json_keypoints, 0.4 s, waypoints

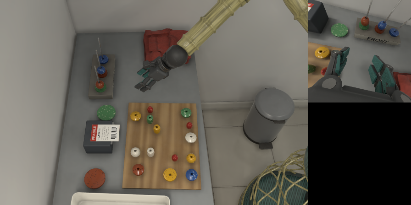R 899 -230 106, 62 4 -78, 7 -100 0, 65. Base. Camera 688 596 1234, 10 -54 -84, -98 -18 -1
{"arm": {"points": [824.5, -235.1, 200.4, 896.0, -187.5, 106.3, 901.7, -272.7, 106.4]}, "base": [0.0, 0.0, 0.000]}

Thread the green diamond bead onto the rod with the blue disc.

{"arm": {"points": [684.3, -197.9, 194.3, 745.5, -139.3, 99.2, 765.6, -222.4, 99.2]}, "base": [0.2, 0.0, 0.000]}
